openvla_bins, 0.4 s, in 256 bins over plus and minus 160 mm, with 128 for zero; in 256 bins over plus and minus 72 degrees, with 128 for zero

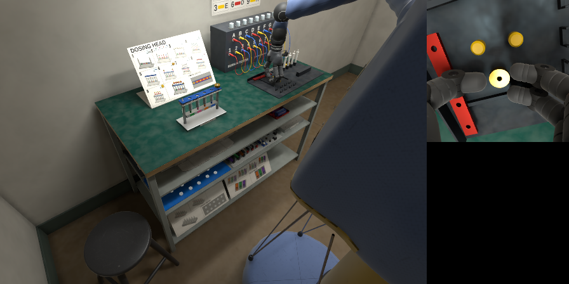R 341 -370 1349, 1 73 68, 35 64 -69, 25, tips 0 -25 159, 15 23 160, -15 23 160. Base. Camera 1474, -1 -73 -68

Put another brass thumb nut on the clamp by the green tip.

128 128 129 128 128 128 26 128 132 128 128 123 128 128 124 128 128 128 128
